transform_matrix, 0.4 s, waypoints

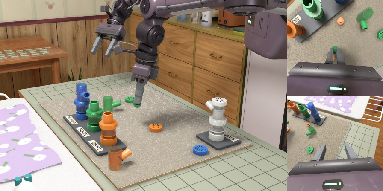R 649 -230 1024, 45 55 -71, 78 -63 0, 58. L 550 120 959, 16 -6 -99, -32 -95 0, 10. Base. Camera 689 1191 1371, -14 -93 -35, -99 14 1
right matrix: 0.443 0.778 0.445 0.649 0.549 -0.628 0.551 -0.230 0.709 0.000 -0.705 1.024; gripper: 0.058
left matrix: 0.932 -0.325 0.160 0.550 -0.320 -0.946 -0.058 0.120 0.171 0.003 -0.985 0.959; gripper: 0.010
base: 0.000 0.000 0.000

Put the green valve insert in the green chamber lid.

left matrix: 0.932 -0.324 0.163 0.638 -0.319 -0.946 -0.057 0.139 0.173 0.001 -0.985 1.002; gripper: 0.008
